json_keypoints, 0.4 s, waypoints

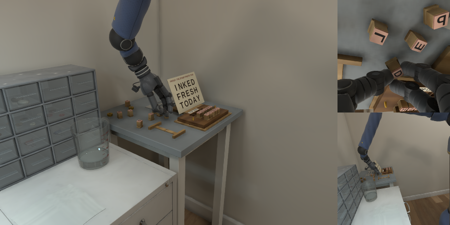R 103 -991 42, -46 14 -88, -66 -72 23, 0, tips 0 -11 175, 15 19 178, -15 4 173. Base. Camera 445 -89 409, -34 -87 -36, -93 37 -1
{"arm": {"points": [157.9, -1007.9, 147.2, 109.9, -983.8, 39.4, 96.5, -998.5, 44.0], "thumb": [0.0, -11.1, 174.6], "index": [15.2, 19.2, 178.4], "middle": [-15.2, 4.3, 173.1]}, "base": [0.0, 0.0, 0.000]}

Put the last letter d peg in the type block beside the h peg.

{"arm": {"points": [136.6, -989.9, 181.3, 101.3, -965.8, 68.7, 83.9, -974.0, 74.2], "thumb": [0.0, -4.7, 172.0], "index": [15.2, 4.7, 173.6], "middle": [-15.2, 6.3, 174.2]}, "base": [0.1, 0.0, 0.000]}
